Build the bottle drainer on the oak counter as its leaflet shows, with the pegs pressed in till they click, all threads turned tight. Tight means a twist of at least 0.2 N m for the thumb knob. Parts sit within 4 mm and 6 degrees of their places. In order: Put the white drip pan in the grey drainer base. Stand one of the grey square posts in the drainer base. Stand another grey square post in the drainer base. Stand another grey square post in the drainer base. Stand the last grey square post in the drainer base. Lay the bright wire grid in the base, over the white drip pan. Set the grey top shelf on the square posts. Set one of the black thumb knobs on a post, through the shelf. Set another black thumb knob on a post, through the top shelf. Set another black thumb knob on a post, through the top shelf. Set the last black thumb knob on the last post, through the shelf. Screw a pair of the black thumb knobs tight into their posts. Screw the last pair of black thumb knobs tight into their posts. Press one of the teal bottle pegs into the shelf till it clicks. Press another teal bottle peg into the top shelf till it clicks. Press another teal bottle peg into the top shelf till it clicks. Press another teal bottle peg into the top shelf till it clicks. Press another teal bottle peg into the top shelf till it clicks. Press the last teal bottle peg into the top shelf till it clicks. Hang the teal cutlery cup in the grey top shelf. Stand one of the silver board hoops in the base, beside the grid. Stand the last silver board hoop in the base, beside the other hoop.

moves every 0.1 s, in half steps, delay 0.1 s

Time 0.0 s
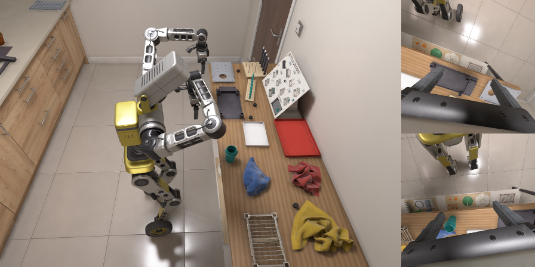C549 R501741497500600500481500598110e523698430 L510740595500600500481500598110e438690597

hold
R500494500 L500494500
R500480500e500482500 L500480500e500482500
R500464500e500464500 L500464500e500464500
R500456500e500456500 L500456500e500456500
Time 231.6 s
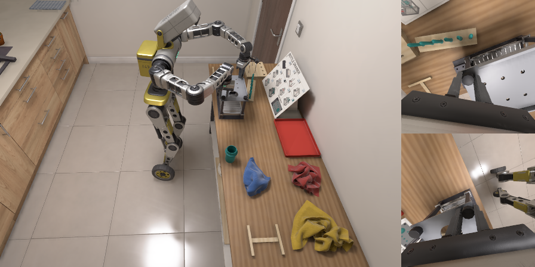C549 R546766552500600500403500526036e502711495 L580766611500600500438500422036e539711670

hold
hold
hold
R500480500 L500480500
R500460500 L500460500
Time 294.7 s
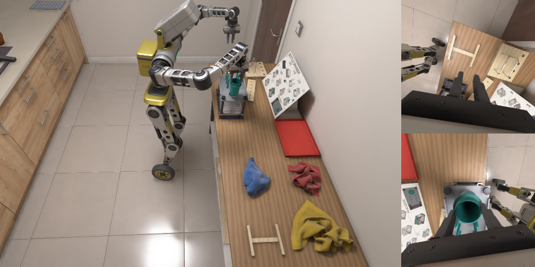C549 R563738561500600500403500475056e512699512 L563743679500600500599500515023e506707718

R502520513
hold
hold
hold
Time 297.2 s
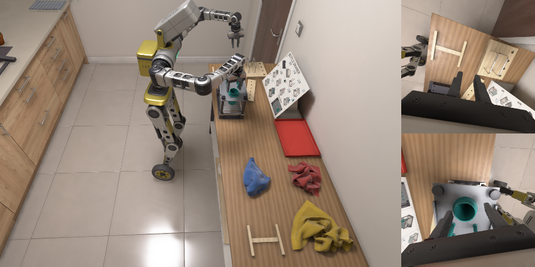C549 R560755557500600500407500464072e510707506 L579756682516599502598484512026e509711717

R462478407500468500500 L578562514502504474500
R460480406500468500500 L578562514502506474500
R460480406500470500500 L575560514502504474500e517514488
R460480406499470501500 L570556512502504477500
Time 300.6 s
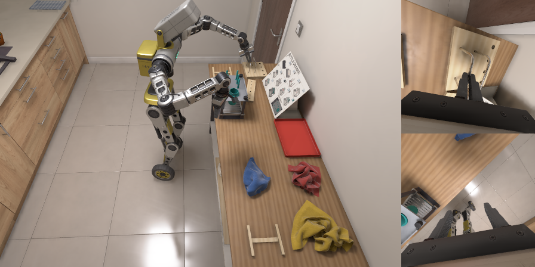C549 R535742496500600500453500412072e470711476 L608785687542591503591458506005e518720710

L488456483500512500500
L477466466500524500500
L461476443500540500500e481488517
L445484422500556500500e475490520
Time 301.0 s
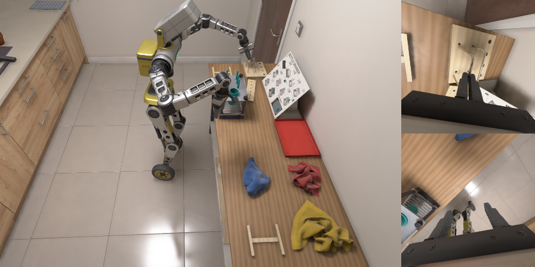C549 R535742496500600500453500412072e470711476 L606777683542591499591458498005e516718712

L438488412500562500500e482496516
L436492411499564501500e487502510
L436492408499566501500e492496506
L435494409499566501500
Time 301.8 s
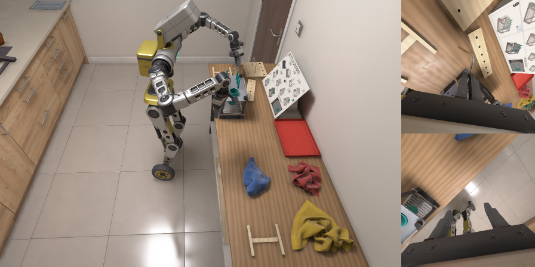C549 R535742496500600500453500412072e470711476 L577773644523591465548458423005e514717714

L435494415500564500500
L436496419501560501500e532492470
L452504432499544501500
L471516444499528501500
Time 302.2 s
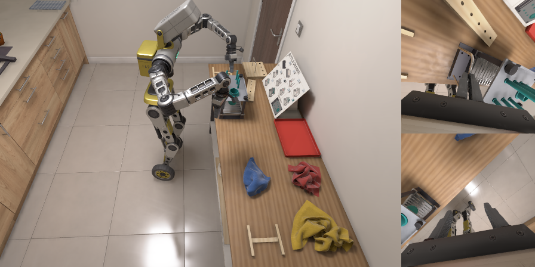C549 R535742496500600500453500412072e470711476 L565772628507591459514459410005e519717709

L487524459500514500500
L497524469
L500516483
hold
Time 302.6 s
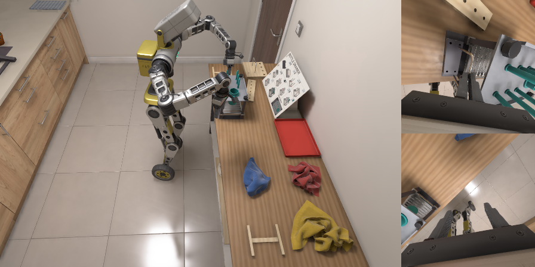C549 R535742496500600500453500412072e470711476 L561776618501591458502458409005e524719703

L501500501
hold
hold
L504502499
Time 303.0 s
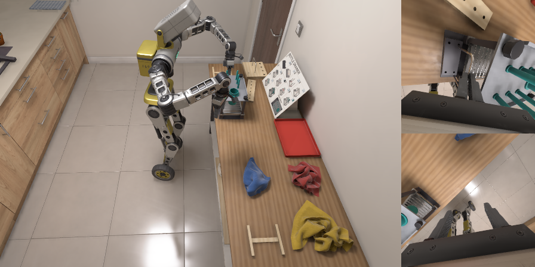C549 R535742496500600500453500412072e470711476 L561777618501591458502458409005e525719703

L507506498
L507508498499500501500
L507508498
L504510499
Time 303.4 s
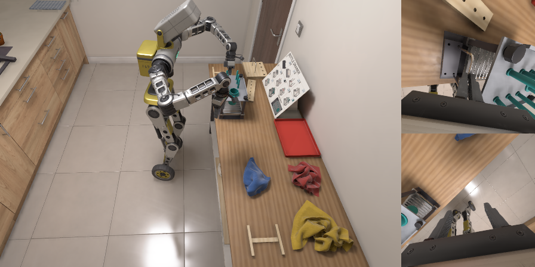C549 R535742496500600500453500412072e470711476 L562778617501591458502458409005e525720702

L501512499
L500512500
L501510501
L501510501
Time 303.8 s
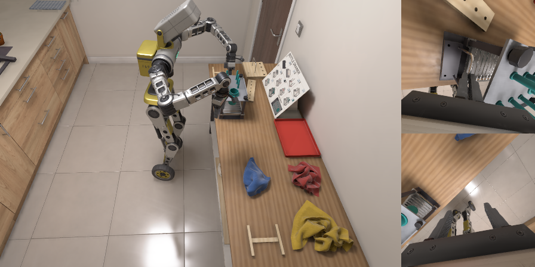C549 R535742496500600500453500412072e470711476 L562781617500591458502458409005e525721702

L500512500
L500512500
L500512500
L500512500
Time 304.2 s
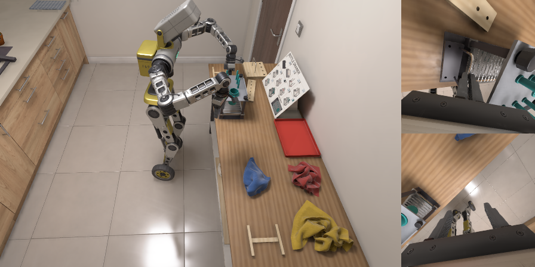C549 R535742496500600500453500412072e470711476 L562784617500591458502458409005e526722702

L500510500500500500510
L500506500
hold
hold
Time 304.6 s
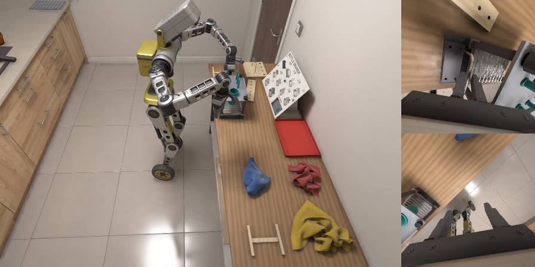C549 R535742496500600500453500412072e470711476 L562785617500591458502458409015e526723701

hold
hold
L499480510
L500462520
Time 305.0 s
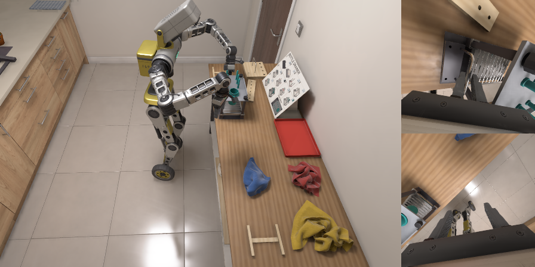C549 R535742496500600500453500412072e470711476 L562784618500591458502458409015e525722702

L503452528499494499500e483476523
L505456538500486500500
L512468562500470500500
L523482586500456500511
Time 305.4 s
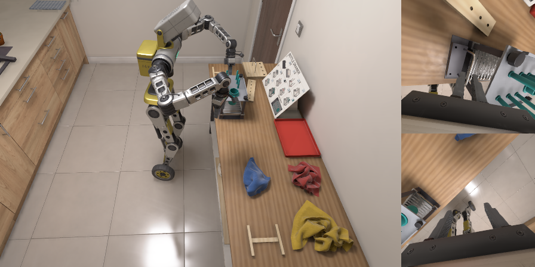C549 R535742496500600500453500412072e470710476 L564775627506591458513458410015e519718709

L533492598500448500500
L539500601500444500500
L548504600500442500500
L554504597501442501500e469496520
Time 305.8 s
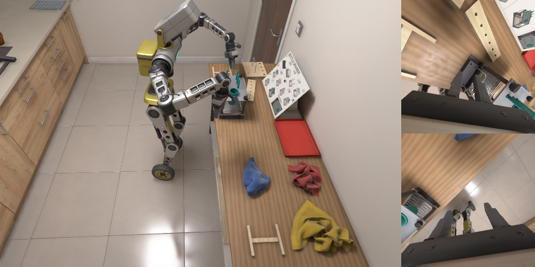C549 R535742496500600500453500412072e470710476 L571774646520590462543457420026e510718717

L562504594501440501500e482494510
L568504591500440500500e494494503
L575504584501440499500
L581502578501442499500
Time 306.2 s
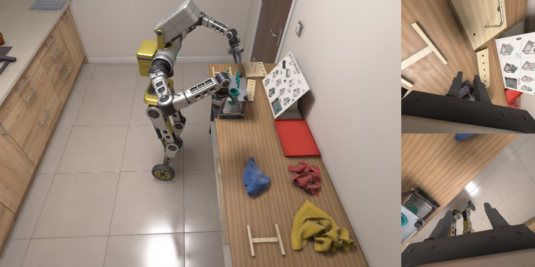C549 R535742496500600500453500412072e470711476 L584775666534591475573458447026e506718720

L585504571500442500500
L587502565500442500500
L590502556503446500500
L586502547503450500500
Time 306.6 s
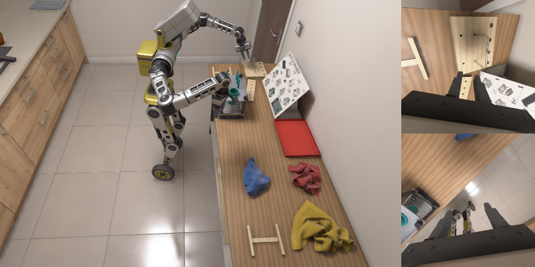C549 R535742496500600500453500412072e470711476 L605775682541591493590458487026e516718712

L570502534501460499500
L548502522501474499500
L526502511501488499500
L509500503500496500500
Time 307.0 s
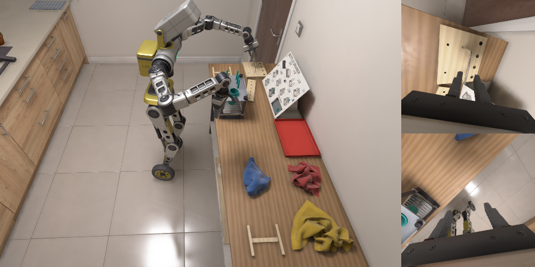C549 R535742496500600500453500412072e470711476 L616776688542591502591458505026e523718705

L501500499
hold
hold
hold
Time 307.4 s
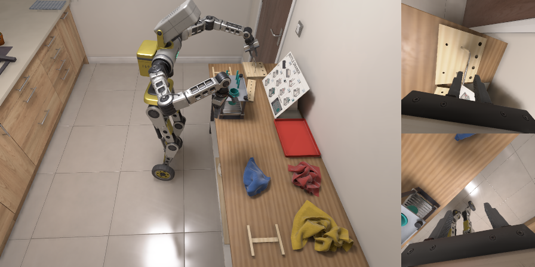C549 R535742496500600500453500412072e470711476 L616776688542591503591458506026e524719704

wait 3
L507516498
L514530500
L516534501
L513530501
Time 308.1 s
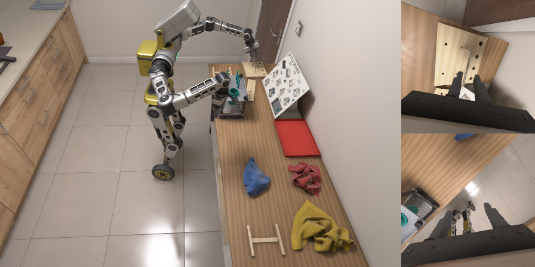C549 R535742496500600500453500412072e470711476 L618780688542591503591458506026e526721701

L511526500
L511522500e508506486
Re497494500 L507512501e506500491
hold
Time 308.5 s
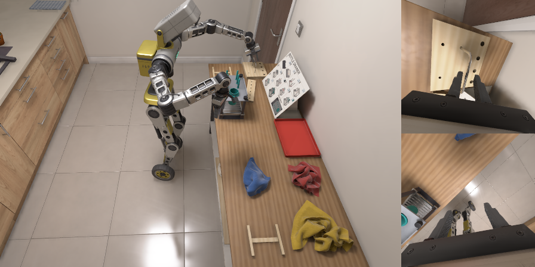C549 R535742496500600500453500412072e470711476 L620785688542591503591458506026e527723699

L500500500
L500500500501500499474
hold
L500500500
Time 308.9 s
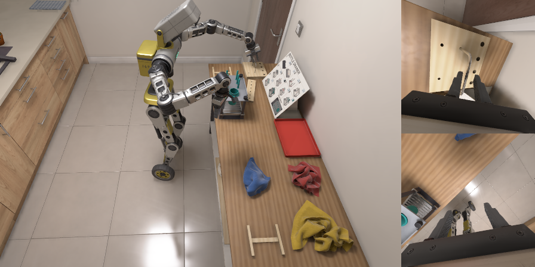C549 R535742496500600500453500412072e469710476 L621785688542591503590458506015e528723699

hold
hold
hold
L500478500
L497458497499502501500
